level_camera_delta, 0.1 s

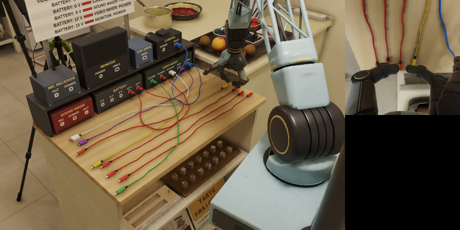R 259 779 1320, 4 98 18, -72 -9 69, 14, tips 0 -20 158, 30 124 157, 0 18 160, -30 124 157. Camera 832, 0 59 81, 100 0 0

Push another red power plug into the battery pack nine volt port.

R496530496500498500501t500500500i500500500m500500500r500500500
